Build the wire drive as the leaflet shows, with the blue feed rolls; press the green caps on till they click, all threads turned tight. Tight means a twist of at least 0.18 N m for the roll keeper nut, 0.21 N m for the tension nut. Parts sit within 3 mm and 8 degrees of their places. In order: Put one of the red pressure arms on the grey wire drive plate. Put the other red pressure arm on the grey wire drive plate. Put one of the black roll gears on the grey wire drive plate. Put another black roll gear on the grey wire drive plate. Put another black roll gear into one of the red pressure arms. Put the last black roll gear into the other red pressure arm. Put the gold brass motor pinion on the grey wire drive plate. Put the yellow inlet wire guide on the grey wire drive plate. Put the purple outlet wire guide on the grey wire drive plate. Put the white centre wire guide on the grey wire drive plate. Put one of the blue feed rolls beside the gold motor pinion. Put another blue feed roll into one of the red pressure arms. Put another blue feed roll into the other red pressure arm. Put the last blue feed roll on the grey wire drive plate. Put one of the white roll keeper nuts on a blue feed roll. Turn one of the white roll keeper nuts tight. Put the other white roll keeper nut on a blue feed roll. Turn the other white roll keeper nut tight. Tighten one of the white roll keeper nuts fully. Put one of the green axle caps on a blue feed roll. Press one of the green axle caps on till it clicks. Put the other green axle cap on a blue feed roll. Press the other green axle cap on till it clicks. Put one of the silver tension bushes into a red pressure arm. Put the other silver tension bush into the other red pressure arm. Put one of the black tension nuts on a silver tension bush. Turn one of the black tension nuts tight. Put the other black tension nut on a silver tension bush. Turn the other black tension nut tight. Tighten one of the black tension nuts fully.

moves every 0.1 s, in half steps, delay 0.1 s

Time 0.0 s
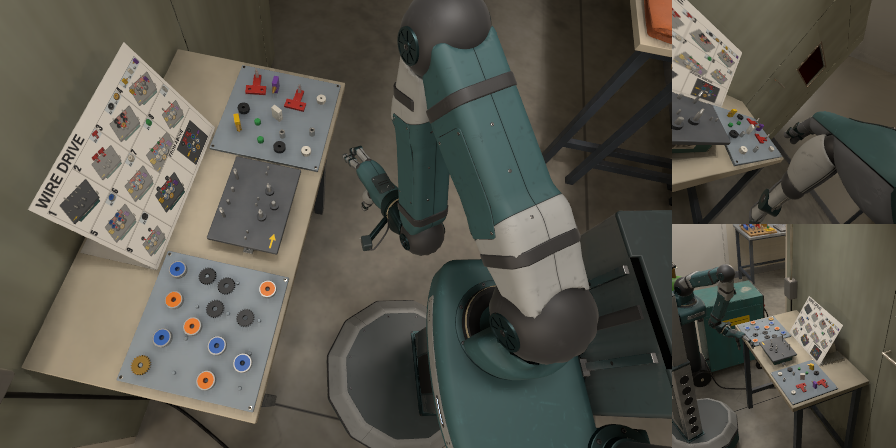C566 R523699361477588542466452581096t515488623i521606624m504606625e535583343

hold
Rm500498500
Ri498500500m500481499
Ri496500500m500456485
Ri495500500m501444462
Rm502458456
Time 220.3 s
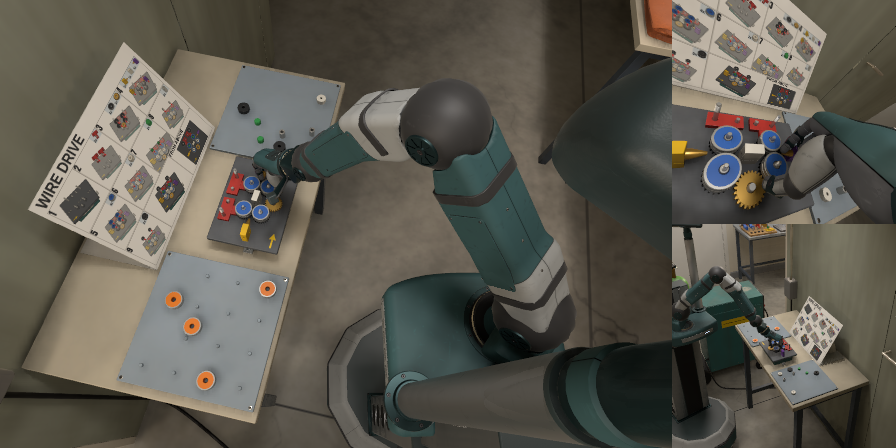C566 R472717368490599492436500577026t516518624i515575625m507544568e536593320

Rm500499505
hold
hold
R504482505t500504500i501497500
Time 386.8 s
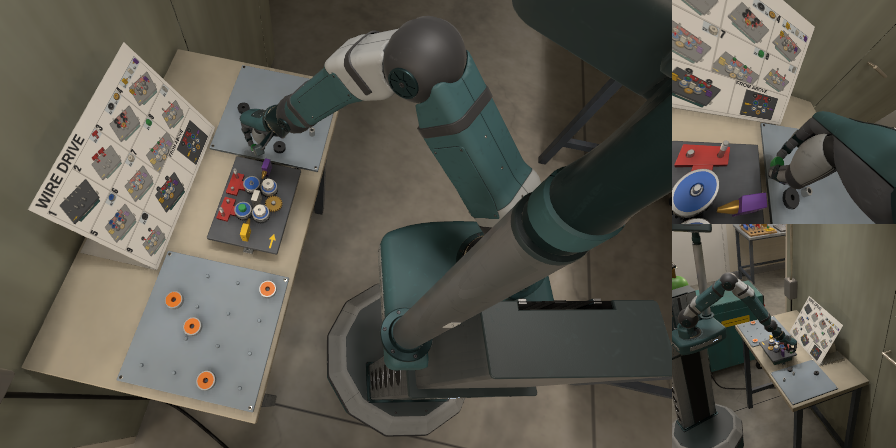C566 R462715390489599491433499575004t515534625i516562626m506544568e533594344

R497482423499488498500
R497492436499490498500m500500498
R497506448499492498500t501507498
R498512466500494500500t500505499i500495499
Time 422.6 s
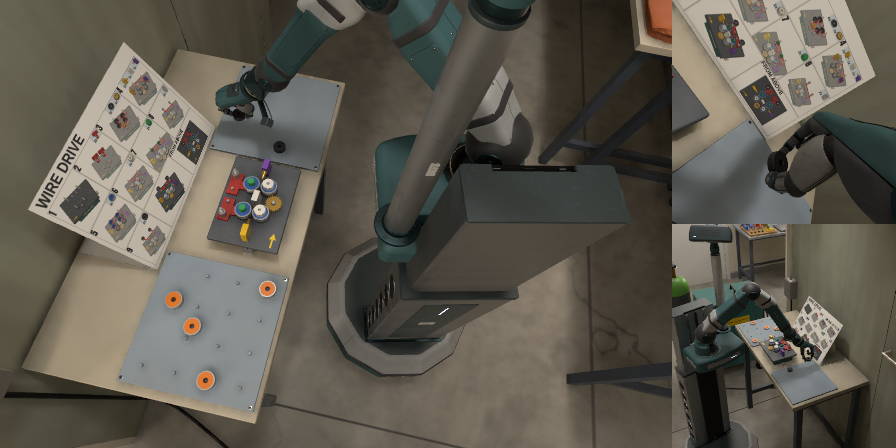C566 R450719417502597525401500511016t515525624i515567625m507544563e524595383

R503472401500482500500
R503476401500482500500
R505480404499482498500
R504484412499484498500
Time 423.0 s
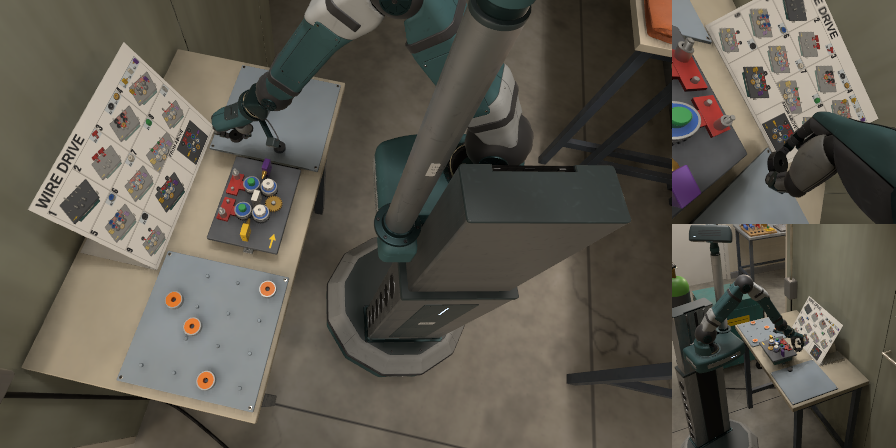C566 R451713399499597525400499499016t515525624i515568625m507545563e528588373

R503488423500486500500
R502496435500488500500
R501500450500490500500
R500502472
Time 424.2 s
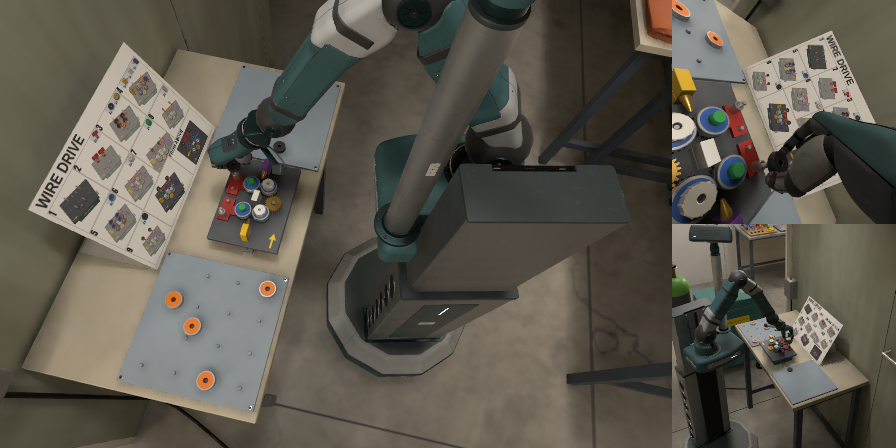C566 R452711376495597525402500482016t515525624i515568625m507545563e530585365

R500510500
R500512500
R500510500
R500510500
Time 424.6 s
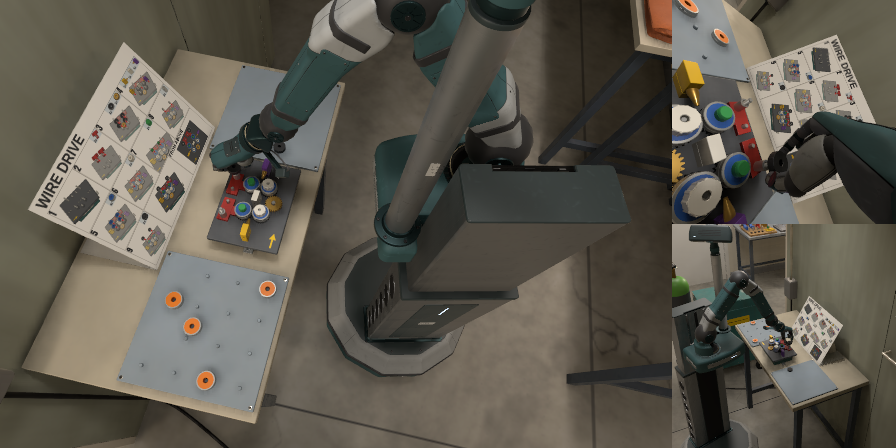C566 R452713376493596527402499479016t515525624i515568625m507545563e528586365

R500510500
R500508500
hold
Rt501508499
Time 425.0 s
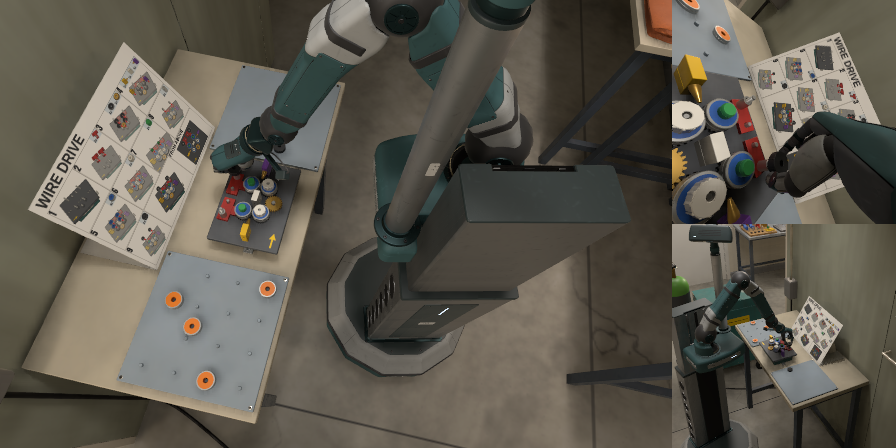C566 R452715376493596527402499479016t514524624i515567625m507545563e527588365

hold
Rt500507499i501493498
Rt500503499i500497499
Rt500499500i500501500
Rt500497500i500503500
Rt500497500i500503500
hold
Rt501499500i500503500m500499503
Rm500500506
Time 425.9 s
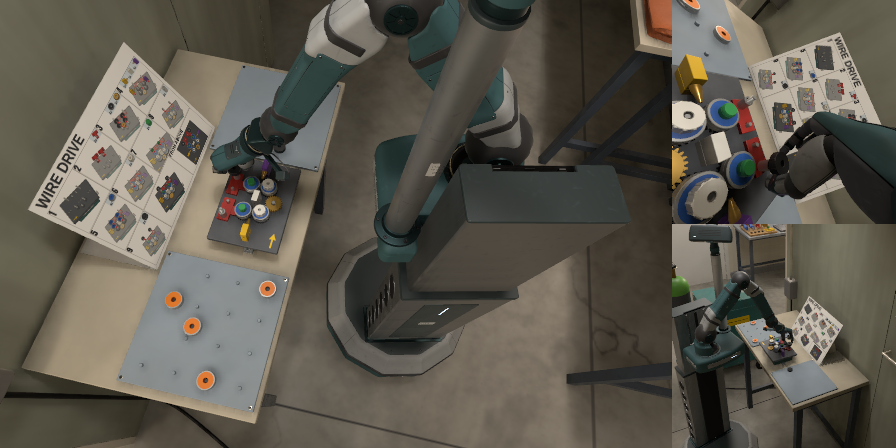C566 R452715376493596527402499479021t514521624i515571625m507545563e527588365

Rm500500506
Rm500500506
Rm500500505
Rm500500502
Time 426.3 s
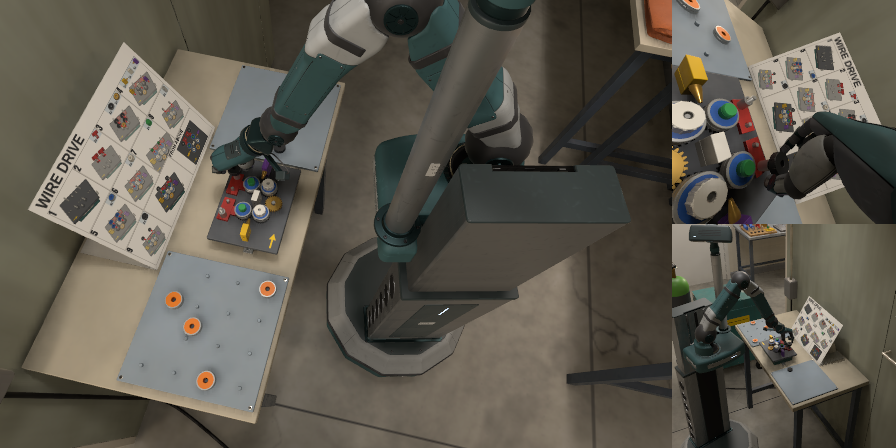C566 R452715376493596527402499479023t514521624i515573625m507544570e527588365

Rm500500502
Rt501501500i501498500m500500502
R499502511502502499500t501504500i501496500
R494504525500504497500t500501500i500498500
R483504521t500503500i500497500
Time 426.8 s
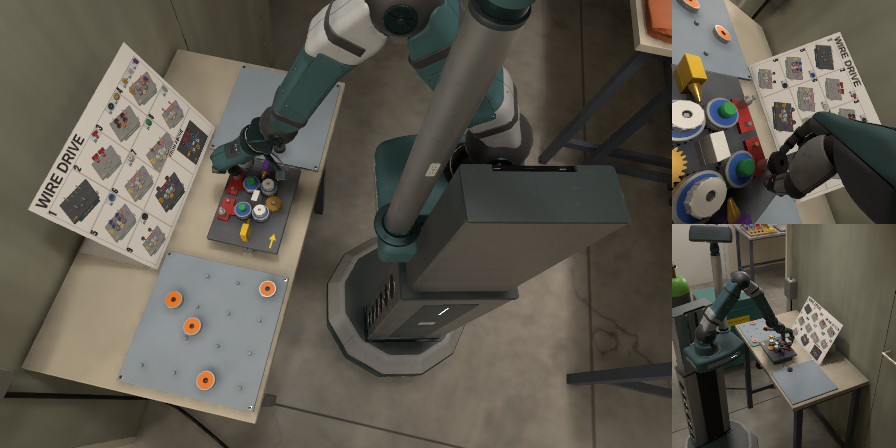C566 R451715377493596527402499480021t515522624i515572625m507544574e526588365

R469502506500500500500t500499500i500501500
R486500488500496500500
R510498471500494500500t501501500
R513498462500492500500t504504500
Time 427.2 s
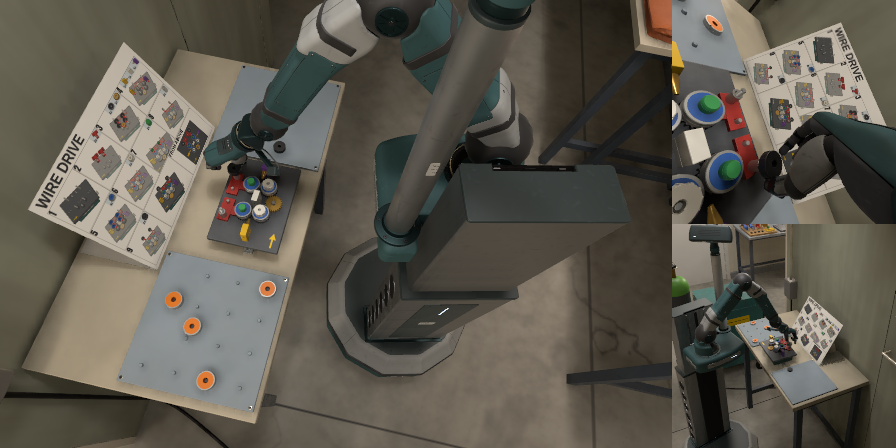C566 R448716379495596527402500480024t512518624i515571625m507544574e525590366

R501498456501490502500t506506500
R519500475500496500500t506509500
R551500500500502500500t504510499
R539498520500506500500t501504499
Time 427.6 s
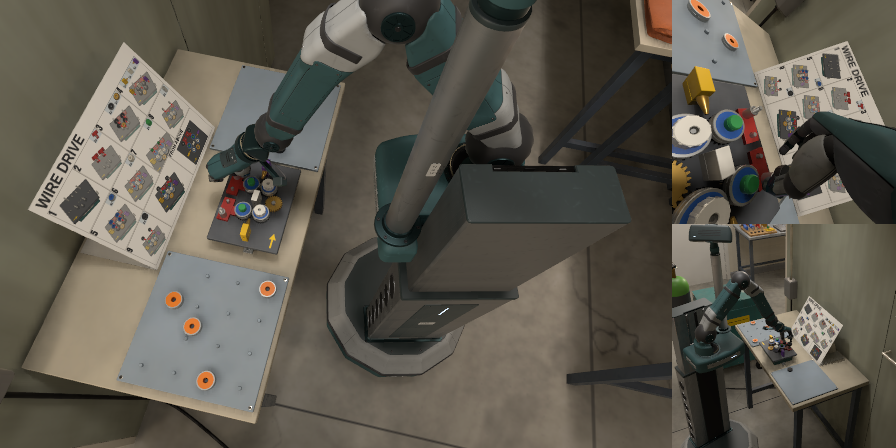C566 R450716372493596528403500475025t515518625i515572625m507544574e526588363

R501498530500508500500t499500500
R488502540500508500500t498498500i499498500
R500502548500510500500i499495499
R484500531t499498500i499493499
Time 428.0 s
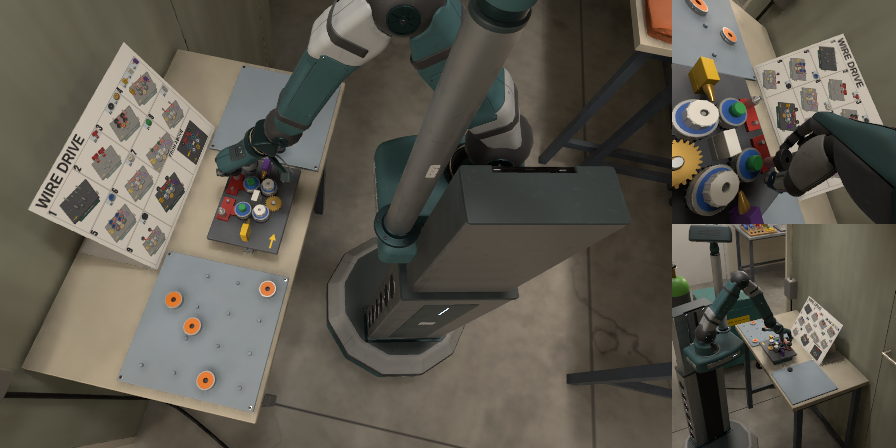C566 R454716375494596528402500479021t517524624i516576626m507544574e527587365

R451500503500498500500i500491499
R461500480500494500500i500496500
R501500469500494500500i500500501
R513498462500492500500t503505500i500502500
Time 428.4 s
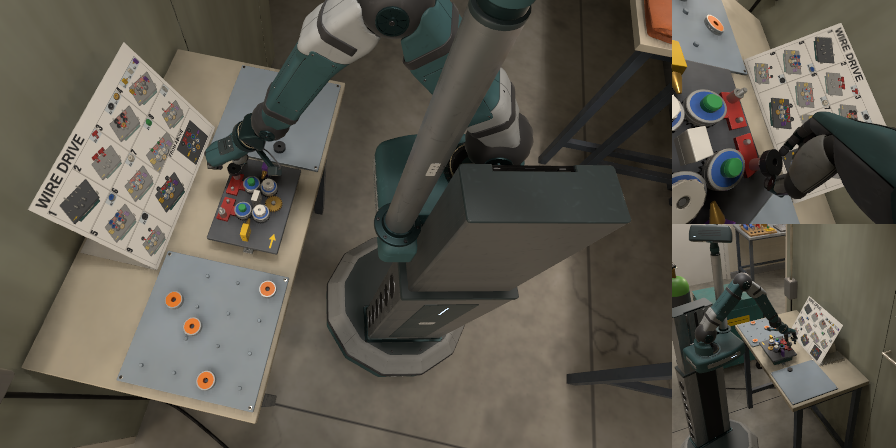C566 R448716379495596528402500480023t512518624i515569625m507544574e525590366

R501498456500490500500t505507500
R519500475500496500500t505508500
R551498500498502501500t504510499
R539498520498506501500t501505499
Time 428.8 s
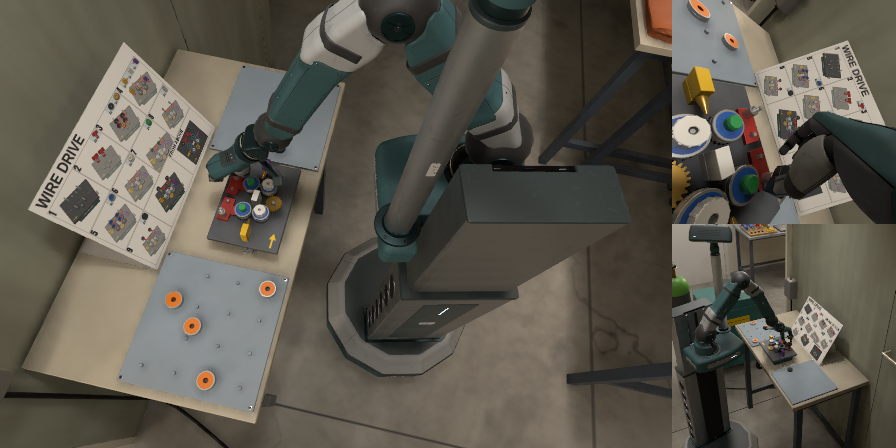C566 R451716372493596528403501475022t515520625i515571625m507544574e526588363

R501498530500506500500t499500500
R488502540500508500500t499498500i499498500
R499502550500510500500t499497500i499495500
R484500531i499493500
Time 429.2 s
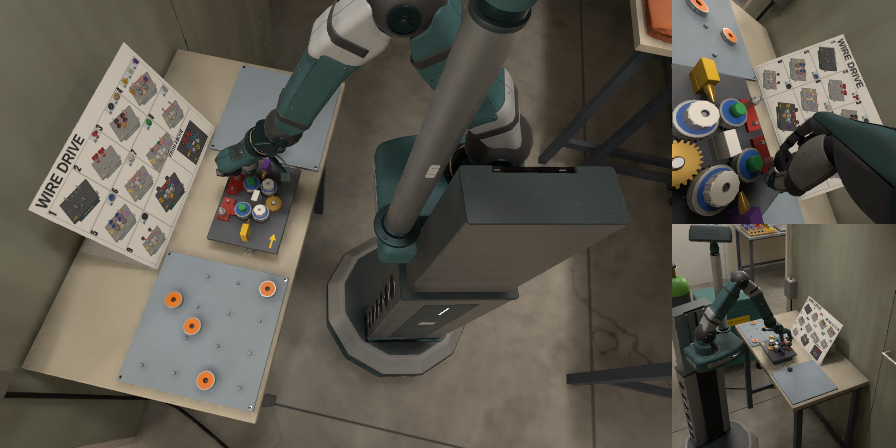C566 R454716376494596528402500480021t516524624i516577626m507544574e527587365

R451500503500498500500i500491499
R459500481502494499500i500496499
R499500470500494500500i500501500
R513498462500492503500t502505500
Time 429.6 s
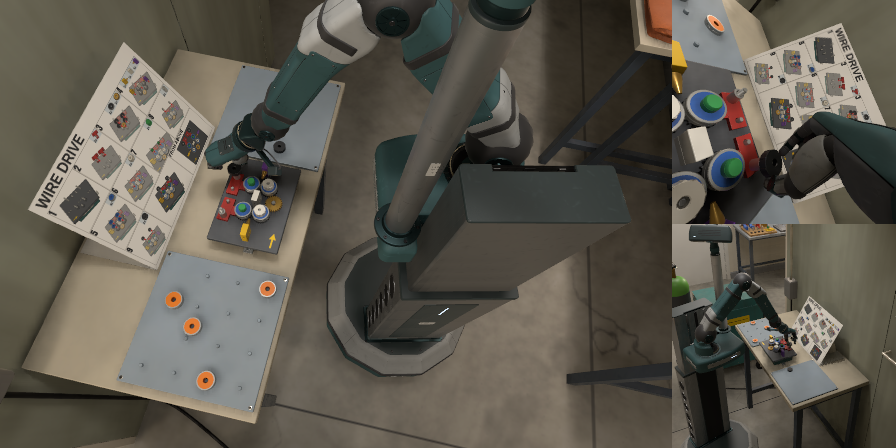C566 R448716379495596528402501480024t513518624i515569625m507544574e525590366

R501498456500492500500t505507500
R519500475500496500500t506509500
R551500500500502500500t505511499
R541498519500506500500t501505500
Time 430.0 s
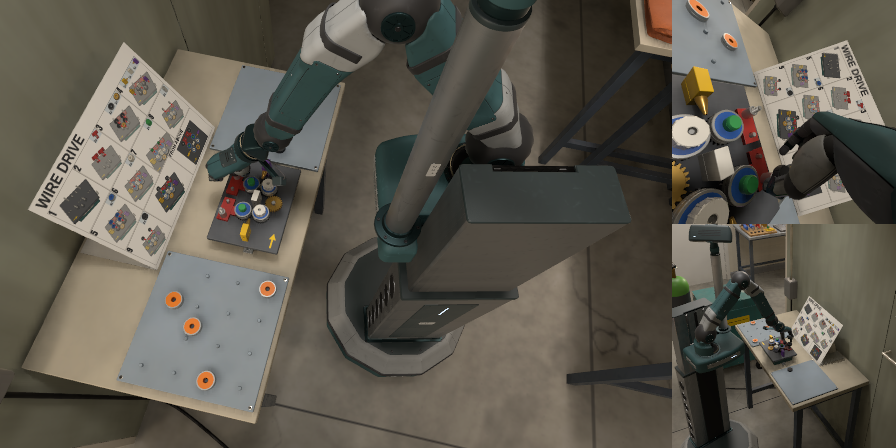C566 R451716372493596528403500475022t515520625i515571626m507544574e526588363

R501498530500506500500t499499500
R488502540500508500500
R499502550500510500500i499495499
R484500531i499493499
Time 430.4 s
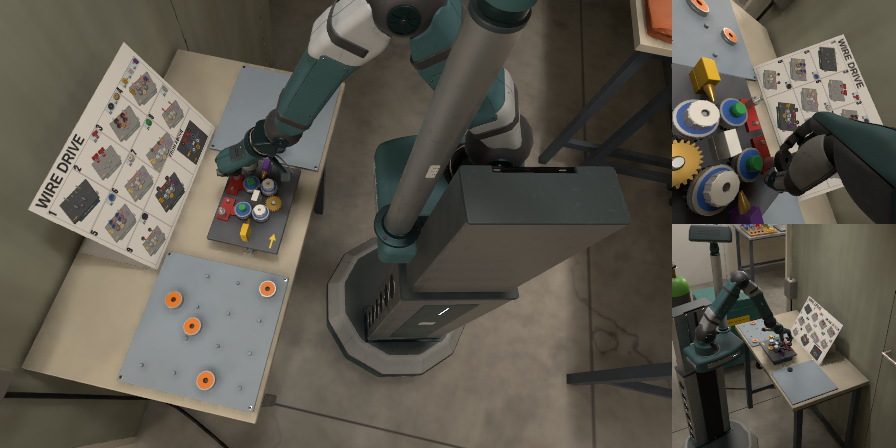C566 R454716376494596528402500479021t516524624i515577626m507544574e527587365

R451500503500498500500t499499500i500491499
R459500481500494500500i500496500
R499500470500494500500i501500500
R513498462500492500500i500502500
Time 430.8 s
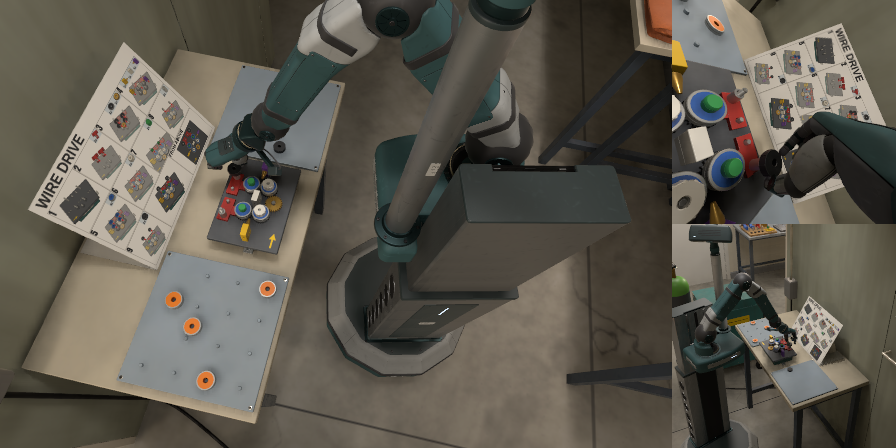C566 R448716379495596528402500480024t512518625i515569625m507544574e525590366

R502498458500492500500t506506500
R519500475t507508499i500501500
R551500500500502500500t505510499
R539498520498506501500t501505499
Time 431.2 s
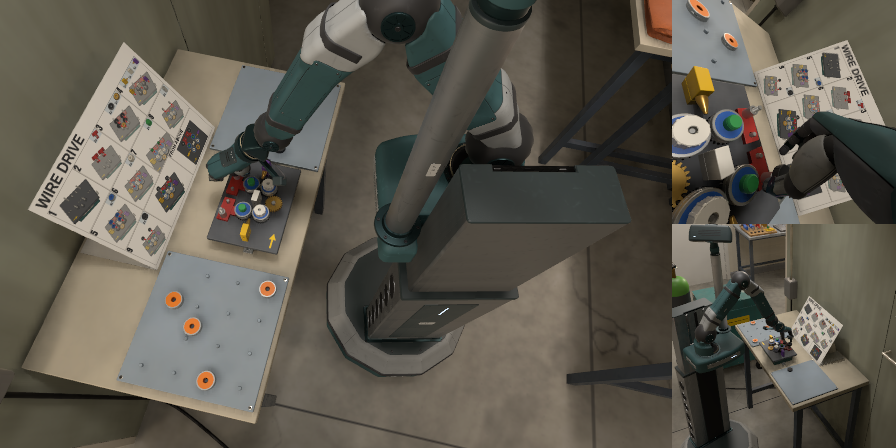C566 R451716372493596528403501475023t515520625i515571625m507544574e526588363

R501498530500506500500t499500500
R488502540500508500500
R499502550500510500500t499498500i499495499
R484500531t499498500i499493499
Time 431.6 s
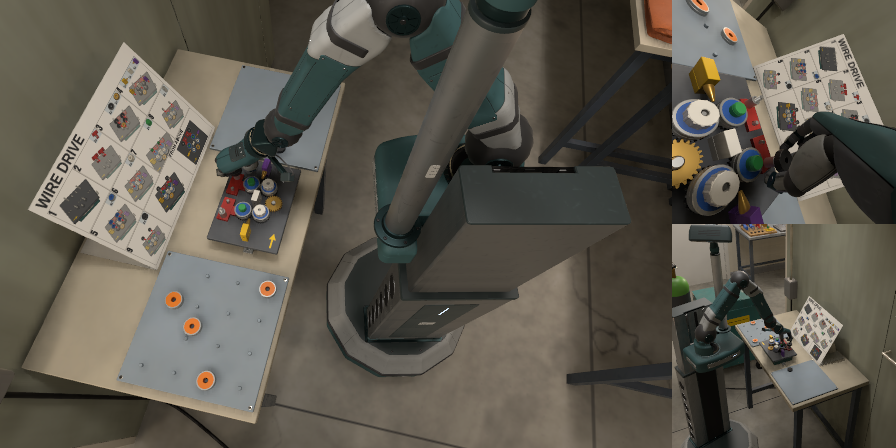C566 R454716377494596528402500479021t516524624i516576626m507544574e527587365

R451498503500498500500i500491499
R461500480500494500500i500496500
R499502470500494500500i500500501
R511498463501492502500t503505500i500502500
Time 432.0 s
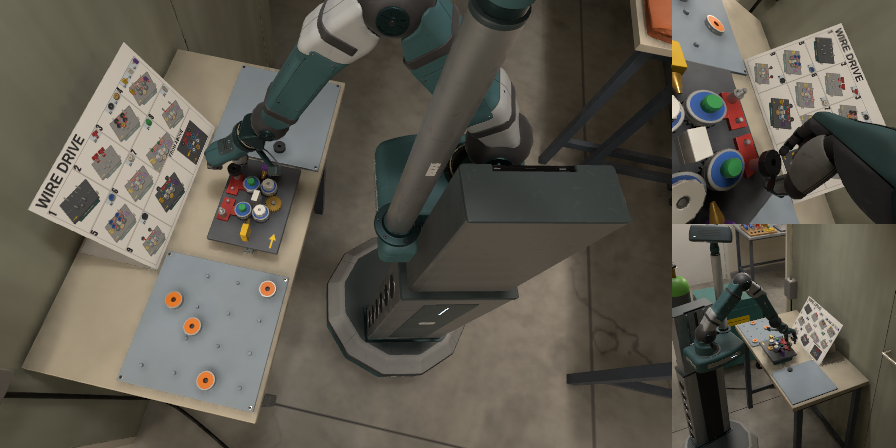C566 R448716379495596528402500480022t514520624i515570625m507544574e525590366

R501498456500492500500t505507500
R520500474t506509500i500501500
R551500500500502500500t504511499
R540498522500506503500t501505499
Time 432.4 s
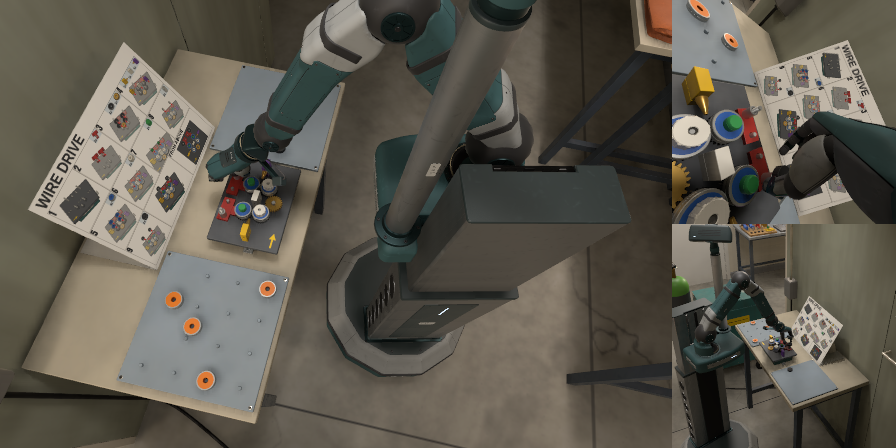C566 R451716372494596528403501475022t515520625i515571625m507544574e526588363

R501498530500508500500t499500500
R488502540499508498500t498497500
R499502550500510500500i499495499
R484500531i499493499
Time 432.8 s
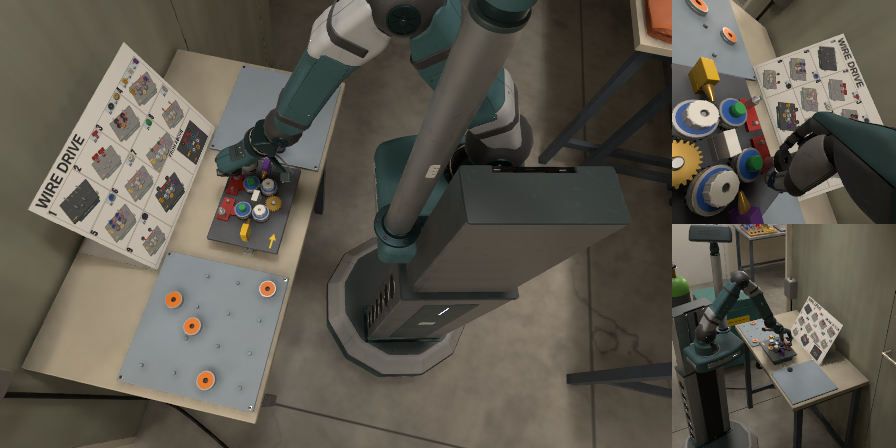C566 R454716377494596528402500480021t516524624i516577626m507544574e527587365

R451498503500498500500i500491498
R461500480502494499500i500496499
R501502469500494500500i500501500
R513498462500492503500t503504500i500502501
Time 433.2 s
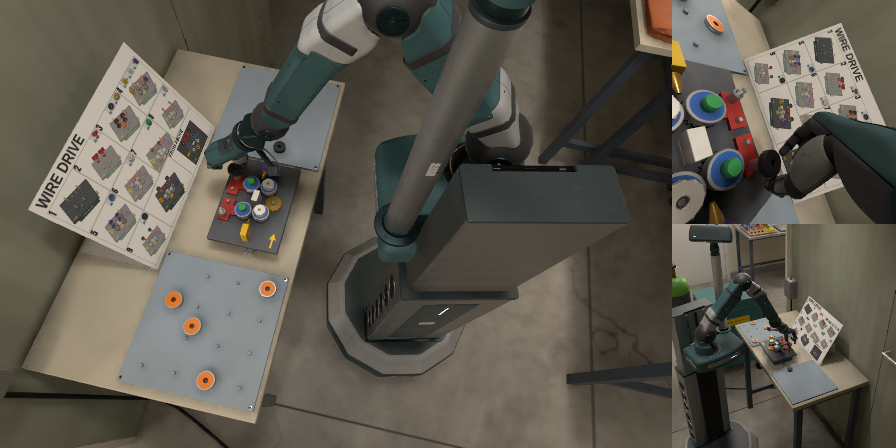C566 R448716379495596528402501480023t512518624i515569624m507544574e525590366

R501498456500492500500t506506500
R519500475500496500500t506508500
R551500500500502500500t505510500
R539498520500506500500t501505500
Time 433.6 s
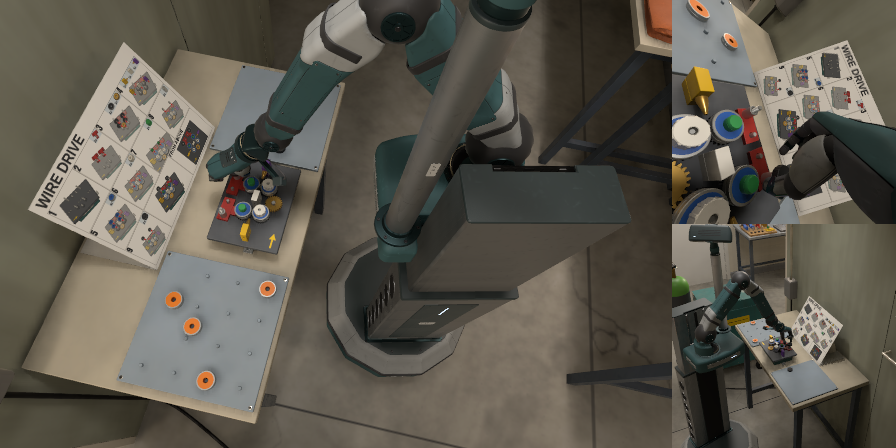C566 R451716372493596528403500475022t515520625i515571625m507544574e526588363

R501498530500506500500t499500500
R488502540500508500500t498498500
R500502548500510500500i499495499
R498500532t499498500i499493499
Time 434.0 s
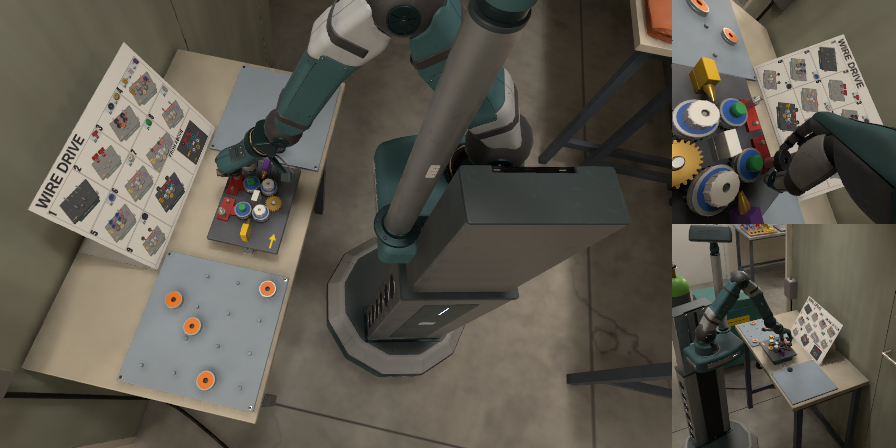C566 R454716376494596528402500479021t516524625i516576626m507544574e527587365

R481500508i500491499
R478500495500498500500i500493499
Ri500498500
Ri500501500
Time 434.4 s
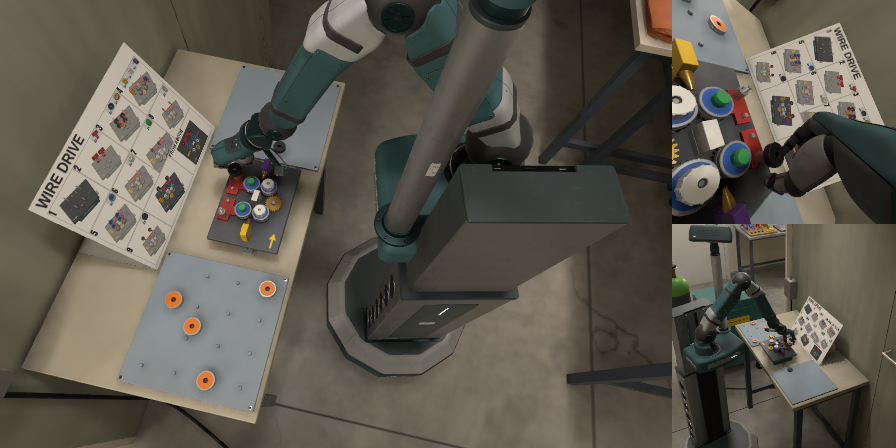C566 R451716380495596528402500481019t515522625i515569625m507544574e526589367

Ri500502501
R497500500i500502500
R483500498
R469500496500498500500
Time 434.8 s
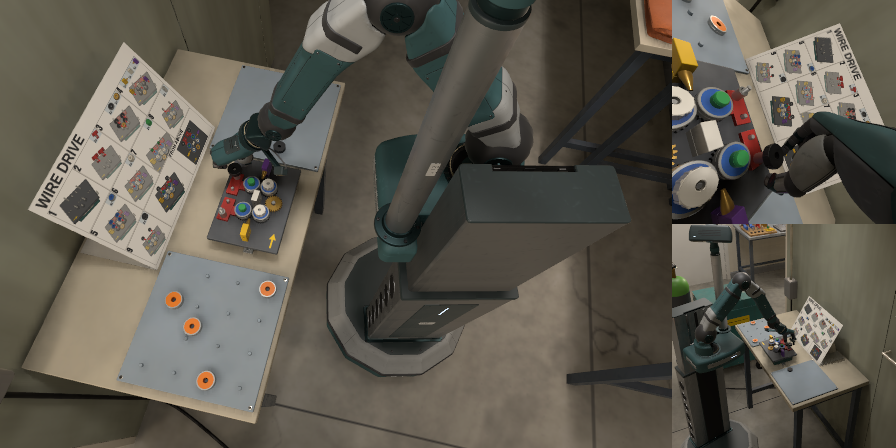C566 R451716380495596528402500481020t515522625i515571626m507544574e526589367

R486500486500496500500
R512498473500494500500
R513498462500492500500t504506499
R501498456500492500500t506507499
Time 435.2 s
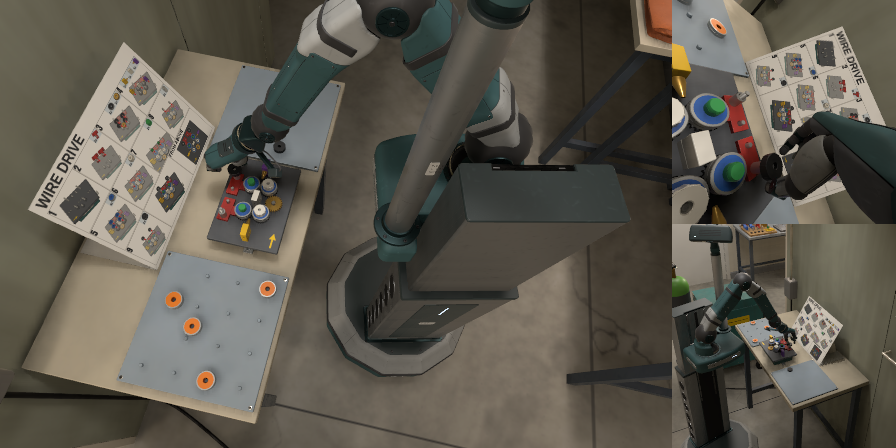C566 R449716377494596528402500479025t510517625i515571625m507544574e525589365

R519500475t506510499
R551500500500502500500t504511499
R539498520500506500500t501505500
R501498530500506500500t499499500
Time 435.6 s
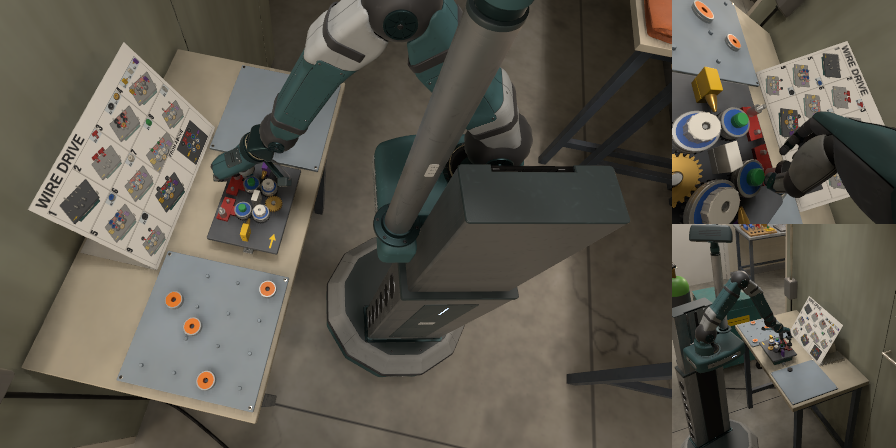C566 R454716372493596528403500476018t516524624i515571625m507544574e527587363

R488502540500508500500
R497502548500510500500t498497500i499495499
R484500531
R451498503500500500500i500492499
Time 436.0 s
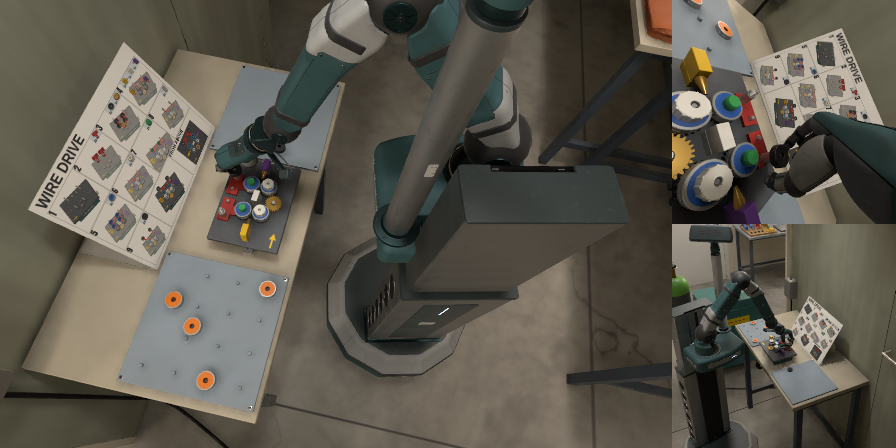C566 R454716379495596528402500481022t516523624i515576626m507544574e527588366

R461500480500494500500i500497500
R501502469500494500500i500500501
R513498462500492500500
R501498456500490500500t507506500i500501500
